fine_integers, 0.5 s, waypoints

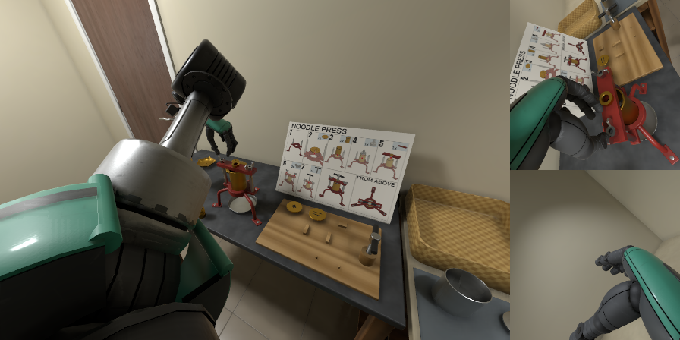R 385 -448 376, 71 70 11, 67 -71 21, 96, tips 15 -12 123, 21 106 124, 4 106 125, -13 107 122, -28 104 102. L 357 611 236, 1 0 -100, -55 83 0, 27, tips 15 -26 124, 24 -69 125, 6 -67 125, -9 -40 66, -21 -39 59. Base. Head 52 29. Camera 102 72 519, 49 69 -54, 78 -62 -8
38521,-44822,37608,-16306,-8784,-19952,9600,1493,-1201,12307,2112,10564,12424,394,10633,12532,-1255,10668,12163,-2814,10436,10223,35726,61063,23594,-9042,30003,-18,2705,1474,-2576,12429,2369,-6877,12522,616,-6684,12517,-947,-4002,6579,-2087,-3897,5922,0,0,0,9008,5024

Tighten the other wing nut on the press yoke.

38543,-44866,37634,-16308,-8784,-19952,9600,1492,-1200,12307,2112,10562,12425,393,10631,12533,-1256,10666,12164,-2814,10435,10224,36826,57630,23594,-19029,24920,-6,1799,1532,-3205,12333,2348,-6358,12479,616,-6315,12469,-955,-4029,6556,-2111,-3860,5923,2,-11,-1,9002,5025
